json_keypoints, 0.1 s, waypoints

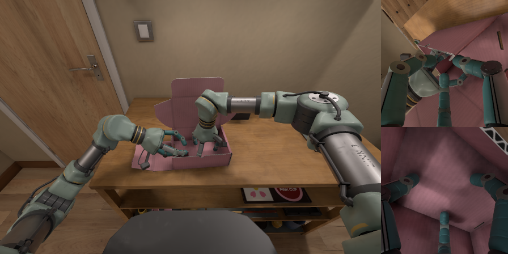R 520 -62 17, 1 2 -100, -14 99 2, 87, tips 0 -52 147, 45 26 147, -45 26 147. L 465 28 90, 7 -85 -53, -4 53 -85, 30, tips 0 23 146, 20 -12 146, -20 -12 147. Base. Head -1 42. Camera 107 0 526, 74 -1 -67, -1 -100 0
{"right": {"points": [519.6, -64.2, 137.4, 527.7, -115.2, 16.5, 513.0, -8.7, 18.4], "thumb": [0.0, -51.6, 146.5], "index": [44.9, 26.0, 146.5], "middle": [-44.8, 25.8, 146.7]}, "left": {"points": [456.8, 129.7, 153.1, 463.7, 41.6, 68.2, 465.6, 14.9, 111.0], "thumb": [0.0, 23.4, 146.4], "index": [20.1, -11.5, 146.3], "middle": [-19.8, -11.7, 146.7]}, "base": [0.0, 0.0, 0.000], "head": [-0.011, 0.733]}

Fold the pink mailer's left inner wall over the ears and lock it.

{"right": {"points": [517.1, -64.1, 125.4, 527.5, -115.9, 4.7, 512.4, -7.7, 6.3], "thumb": [0.0, -52.0, 146.5], "index": [46.0, 30.6, 148.3], "middle": [-44.6, 25.4, 146.6]}, "left": {"points": [469.8, 153.6, 152.9, 476.4, 65.3, 68.1, 478.5, 38.7, 110.9], "thumb": [0.0, 22.5, 146.7], "index": [19.2, -11.5, 145.9], "middle": [-19.7, -11.7, 146.7]}, "head": [-0.013, 0.731]}
